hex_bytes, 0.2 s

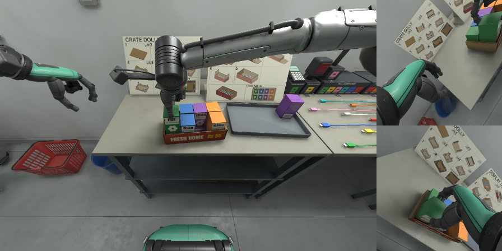R -59 284 333, 0 100 0, -11 0 99, 55, tips 15 11 125, 24 81 125, 7 81 125, -11 43 55, -22 42 51. L -341 251 331, 0 100 0, -44 0 -90, 42, tips 15 -19 124, 24 -75 125, 7 -75 125, -10 -40 66, -21 -39 59. Base. Head 0 38. Camera 438, 0 74 67, 100 0 0

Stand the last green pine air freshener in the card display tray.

8087D78DE7B281580195080080080080080080080080080080080080080080080080080080080080080090A800800800800800800800800800800800800800800800800800800800800
